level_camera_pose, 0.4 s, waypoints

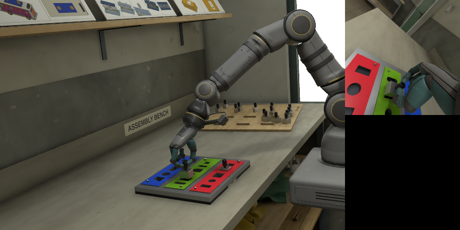R -7 376 1059, -1 100 -2, -84 -2 -54, 3, tips 16 27 90, 16 48 91, 5 38 52. Base. Camera 433, -2 21 98, 99 10 0
R498594515499600498416498446003t500500500i500500500m500500500 B500500500

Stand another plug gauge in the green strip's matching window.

R498594515496600498417496444000t501506497i501495497
